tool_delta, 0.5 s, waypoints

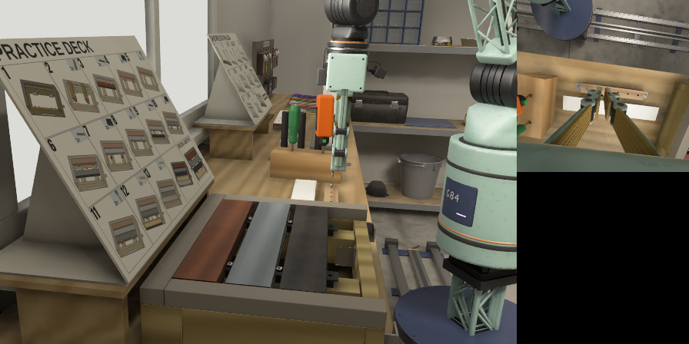R 192 285 1090, 0 100 0, -15 0 -99, 8. Base. Camera 388, 1 28 96, 100 -3 0

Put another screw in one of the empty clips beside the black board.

R499608466500500500493 B500500500
